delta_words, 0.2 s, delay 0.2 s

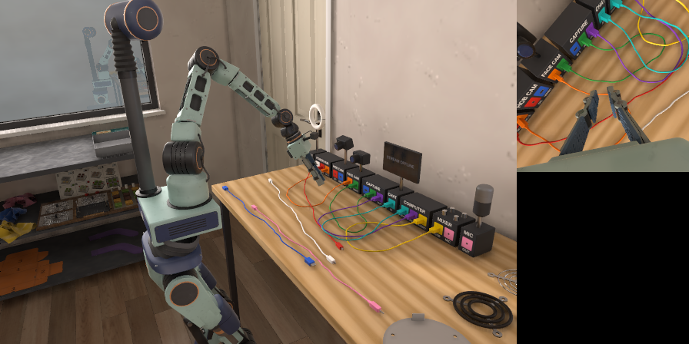R 205 583 1384, 49 87 -13, -27 1 -96, 23. Base. Camera 685, -2 36 93, 100 6 0

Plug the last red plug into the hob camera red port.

R down 4 near 98 cw 15 B500500500
